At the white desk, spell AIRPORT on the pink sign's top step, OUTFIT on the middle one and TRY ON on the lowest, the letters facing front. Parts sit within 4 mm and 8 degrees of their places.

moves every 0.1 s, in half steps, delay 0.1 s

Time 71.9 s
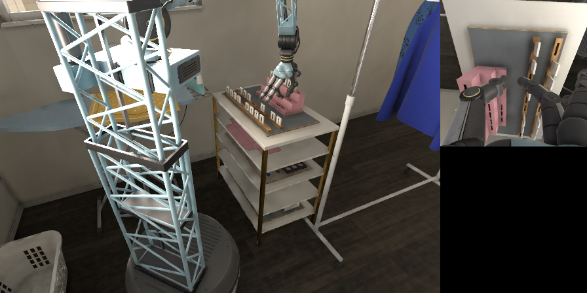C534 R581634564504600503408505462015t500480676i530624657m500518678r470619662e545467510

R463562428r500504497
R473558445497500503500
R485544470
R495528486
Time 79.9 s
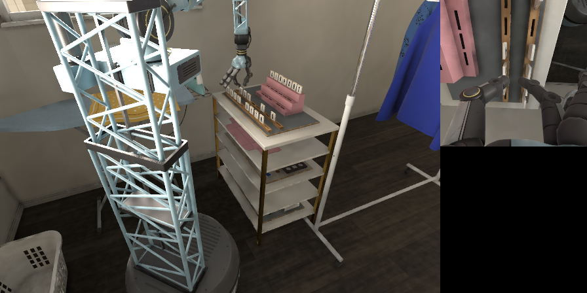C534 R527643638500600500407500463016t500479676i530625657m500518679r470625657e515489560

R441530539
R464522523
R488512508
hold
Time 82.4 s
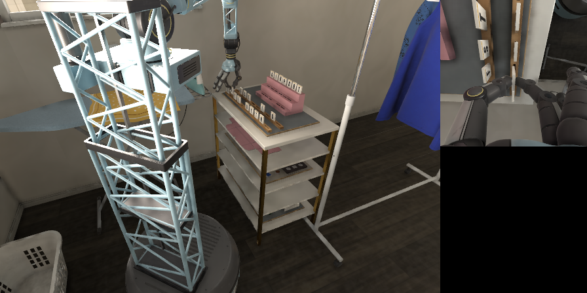C534 R514648647500600500407500463001t500486675i530608669m500511678r470607670e507496567

R569450498507500493500i500492505r500492504
R589458498510498490500
R601466496513498488500
R602474495516498485500r500496502
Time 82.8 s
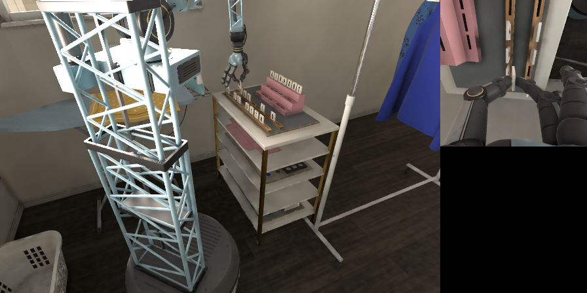C534 R529638647505600506408507462001t500486675i530600674m500511678r470598675e511488563

R603480496517498484500
R605486497517498484500
R606492496516498485500
R606496496515500486500
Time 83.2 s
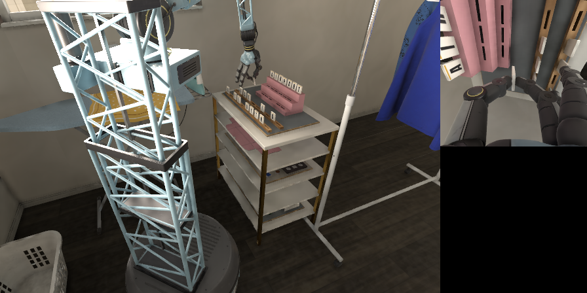C534 R550635647515597517410521462001t500486675i530599675m500511678r470595677e516485558

R596504497510500488500
R582512500506500492500
R554520499
R531518501501500499500
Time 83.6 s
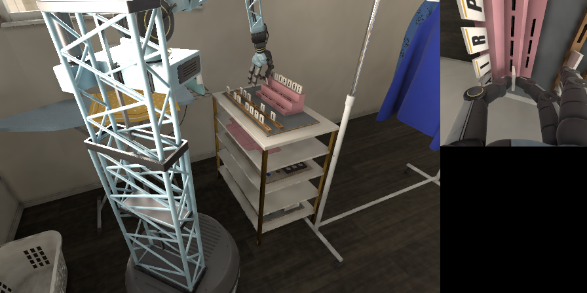C534 R568636647522595523411529464001t500486675i530599675m500511678r470595677e521488555

R510512502
hold
R500500500501500499500
hold
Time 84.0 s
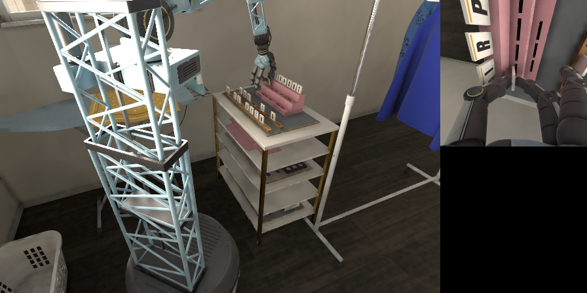C534 R571638647522595523412529464001t500486675i530599675m500511678r470595677e524492554

hold
hold
R496502498501500499500
R492504497502500496500
R489508494
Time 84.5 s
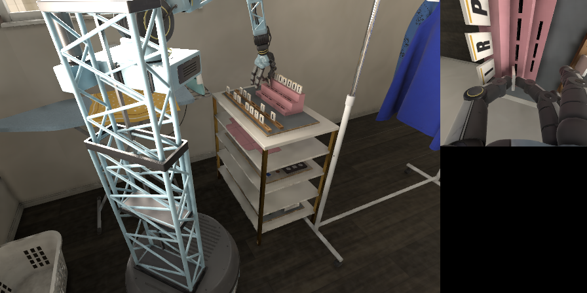C534 R571638647522594524412530464001t500486675i530599675m500511678r470595677e523491554

R490508495
R500508489497502503500
R506506492494502508500
R510506505484504509500
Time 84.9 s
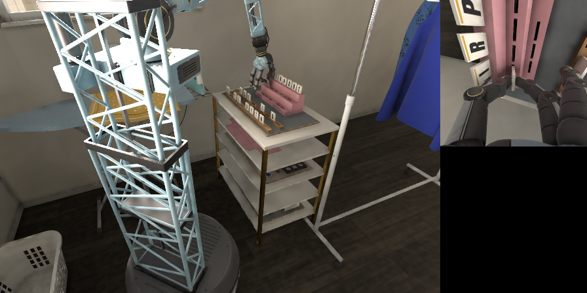C534 R569640645523594524412531464001t500486675i530599675m500511678r470595677e521491556

R511506517474506508500t500505498m500491496
R501506516479504504500t500502500m500497499
R497504506490502501500t500499500m500501500
R496500496
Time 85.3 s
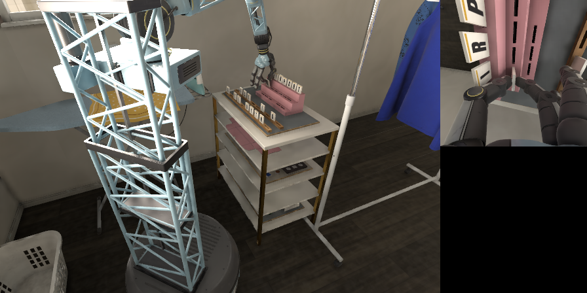C534 R571641647519598511410522463001t500486675i530599675m500511678r470595677e523500557

Rt500499500m500501500
Rt500499500m500501500
R499500501t500498500m500502500
Rt500499499
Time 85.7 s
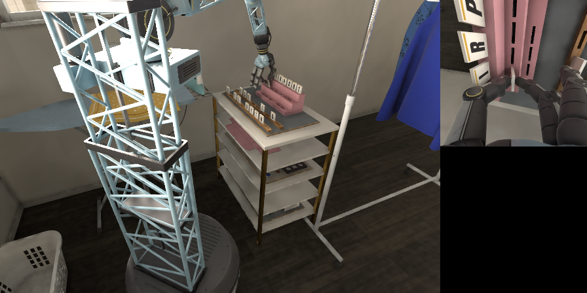C534 R570641647519598510409521463005t500484676i530599675m500512678r470595677e523500557

Rt500499499
hold
R499496499
R496488498
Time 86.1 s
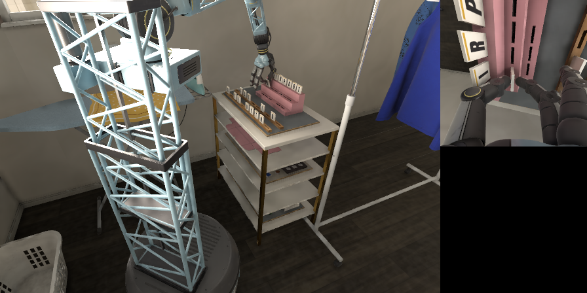C534 R570641647519598510409522463008t500482675i530599675m500514678r470595677e523500557

R494476497t500501500
R492462497
R485462484t500498500i500506497m500504500r500507497
R470472462499500501500i500514491r500517491
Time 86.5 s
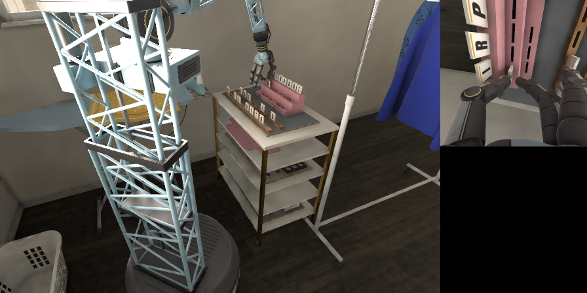C534 R569636646519598510410522463008t500483675i530599675m500514678r470595677e522496556

R457486436497500506500i500518488m500504500r500521487
R444498418495500510500i500516489r500519487
R441508408493500513500t500499501i500512491r500512491
R439516406491500514500i500507494r500510492
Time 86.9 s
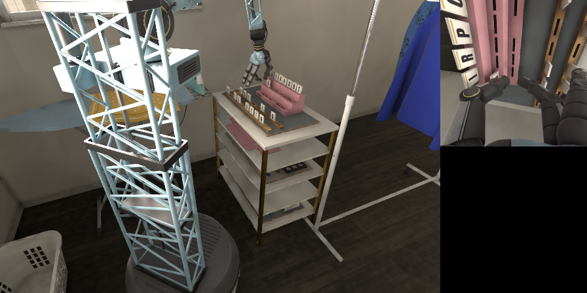C534 R560634633515598509409518463014t500480675i530619662m500518678r470616664e522483552

R439522406492500515500i500504496
R439526406491500517500i500504497
R442530406492500515500i500504496r500502498
R442532409491500514500
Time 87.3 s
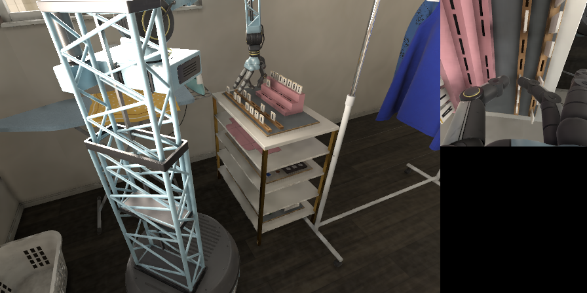C534 R548638614506600503408507462016t500479676i530622659m500518678r470624658e524476546

R443536413494500511500i500502498e506490489
R449540422e499496501
R462538442e496502507
R477534464499500501500e498510507
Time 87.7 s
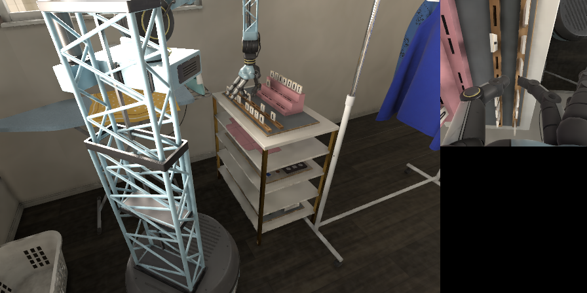C534 R537645597501600501407501462016t500479676i530625656m500518678r470625657e525474544

R491522484e500512506
Re501508504
hold
hold
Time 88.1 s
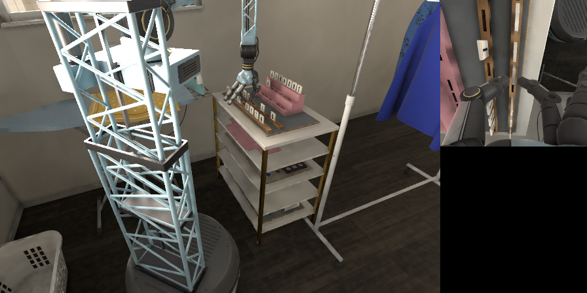C534 R535649594500600500407500462016t500479676i530625657m500518678r470625657e525475545

hold
R500512500
R500524500t500503500m500498500
R500530500t500506500m500495500
R500526500m500495500
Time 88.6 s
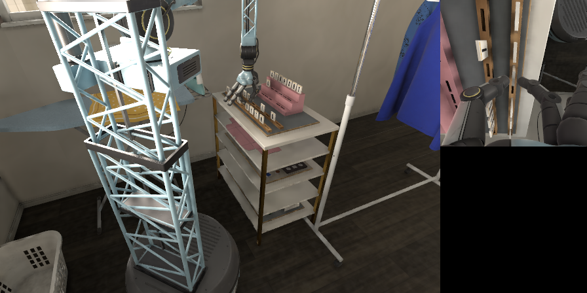C534 R535651594500600500407500462015t500479676i530625657m500518678r470625657e526477546

R499518499t500506500m500495500
R500510500t500506500m500494500
Rt500506500m500495500
R500502500t500502499i500499501m500497499
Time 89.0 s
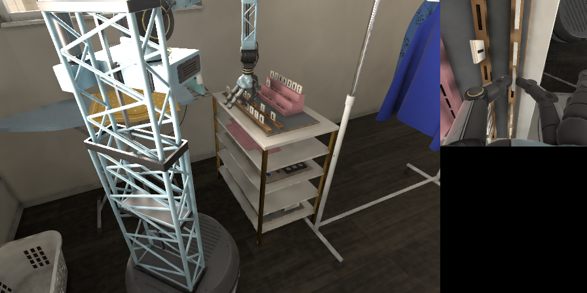C534 R535655594500600500407500462004t500485676i530625657m500513678r470625657e526481547

Rt500504497i500496504m500492496r500496503
Rt500506496i500493506m500488494r500493506
Rt500507496i500493506m500488494r500493506
Rt500508497i500492506m500488495r500492506
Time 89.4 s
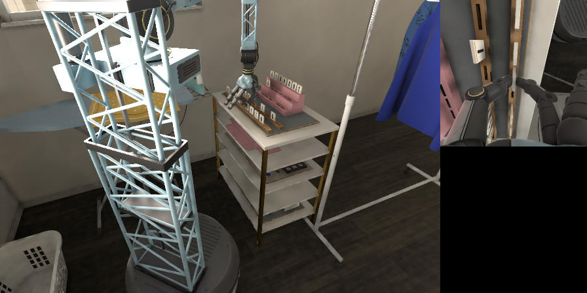C534 R535656594500600500407500462001t500487676i530622659m500512678r470621659e526481548

R500498500i500492506r500492506
R500490500i500492506r500492506
R500478500i500492505r500492505
R500464500i500492505r500492505
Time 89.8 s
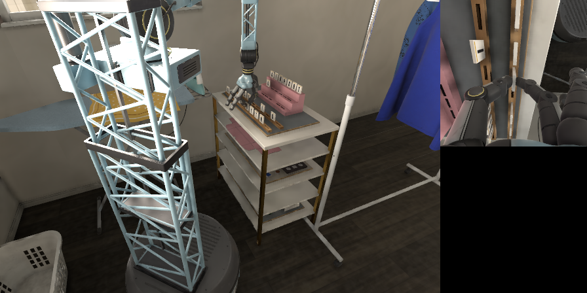C534 R535656594500600500407500462001t500487676i530614666m500512678r470613666e526480547

R504452504i500492505r500492505
R521450522501500499500i500492505r500492505
R543452545504500496500r500492504
R565462566509500492500
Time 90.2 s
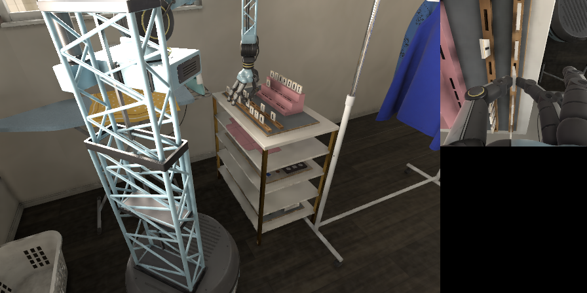C534 R537647595501600501407501462001t500487676i530603673m500512678r470603673e525474544

R577468579513498488500
R581476583517498484500r500497501
R582478585520498481500
R581484586520498481500
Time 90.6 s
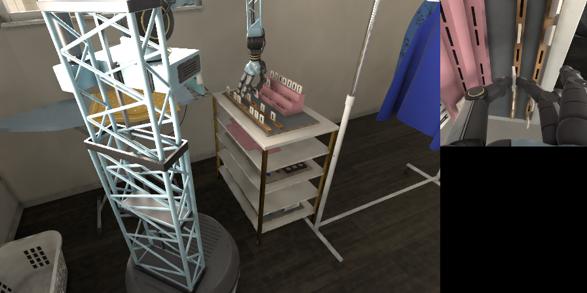C534 R551640610508599509408511462001t500487676i530600675m500512678r470597675e526474544

R582486585518498481500
R581492580515498483500
R571496573513500488500
R555504553
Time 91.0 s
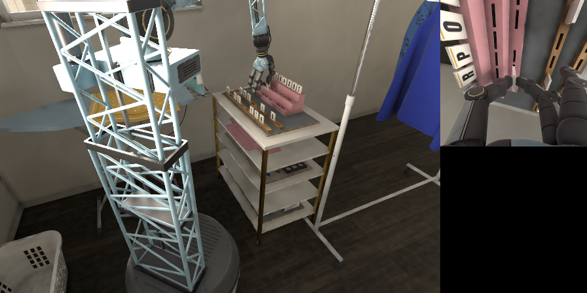C534 R567637628519596520411526463001t500487676i530600675m500512678r470595676e525480548

R534508534
R518506516
hold
R500500500
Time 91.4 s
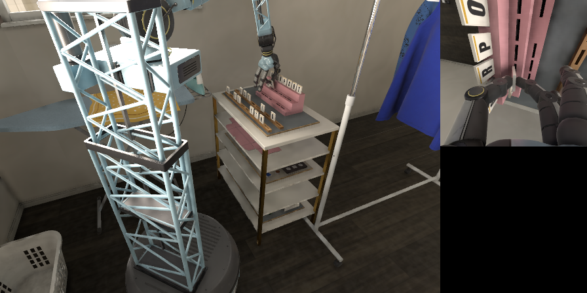C534 R575638636521595523411529464001t500487676i530600675m500512678r470595676e528487548

hold
hold
R496504498501498499500
R493506496
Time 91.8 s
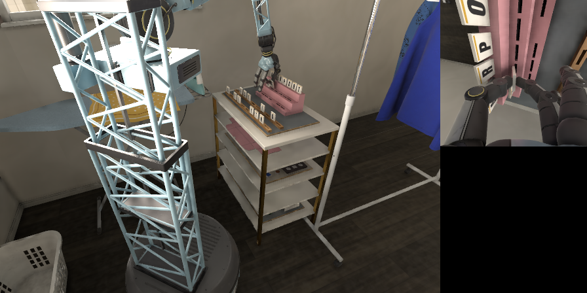C534 R575638636522595524411529464001t500487676i530600675m500512678r470595676e528487549

R492508494
R495508494
R500508492498500504500
R506506492496502507500
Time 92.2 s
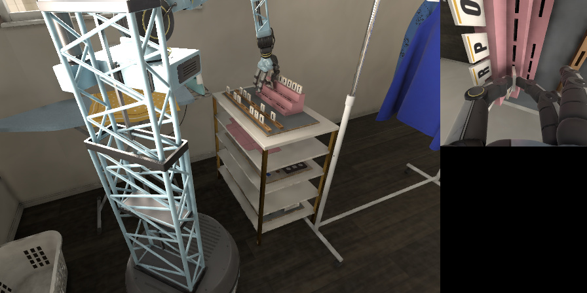C534 R574639635522594524412530463001t500487676i530600675m500512678r470595676e527487549

R511506503484504507500
R507506516476506504500t500505498m500490496
R498506516480506502500t500502500m500497499
R496502504t500499500m500501500
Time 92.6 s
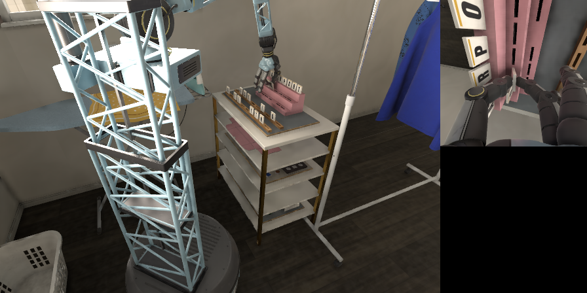C534 R575641635519597515410523463001t500488676i530600675m500512678r470595676e529492549

R497500497497500500500
Rt500499500m500501500
Rt500499500m500501500
Rt500498500m500502500
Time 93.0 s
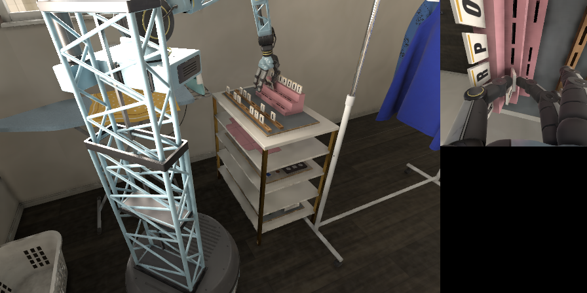C534 R575641635519598511410521463004t500486676i530600675m500513678r470595676e528494551

Rt500498500
R499496499t500498499
R499488499
R494476497
